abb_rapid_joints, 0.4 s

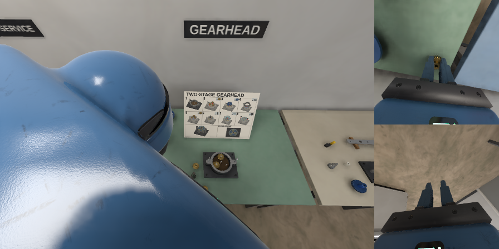R joints 60 12 93 0 -84 22, 332 -655 92, 18 -31 -93, 98 16 14, 22. L joints 74 32 52 0 -84 -18, 230 730 24, 0 0 -100, -82 57 0, 17. Torso joints 819. Base. Head 52 57. Camera 73 55 852, 34 43 -84, 79 -61 0
T_ROB_R: MoveAbsJ [60.2,11.7,93.0,0.2,-83.7,22.1], vmax, fine, tool0;
T_ROB_R: g_MoveTo 22.1;
T_ROB_L: MoveAbsJ [73.8,32.0,52.3,0.1,-84.5,-18.2], vmax, fine, tool0;
T_ROB_L: g_MoveTo 17.1;
Set_torso [819.5];
Set_base [0.0,0.0,0.0];
Set_head [52.1,56.8];

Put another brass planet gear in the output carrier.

T_ROB_R: MoveAbsJ [60.3,11.8,92.7,0.3,-83.6,22.0], vmax, fine, tool0;
T_ROB_L: MoveAbsJ [73.0,27.6,66.3,-0.1,-92.8,-20.9], vmax, fine, tool0;
T_ROB_L: g_MoveTo 8.9;
Set_base [0.1,0.1,0.0];
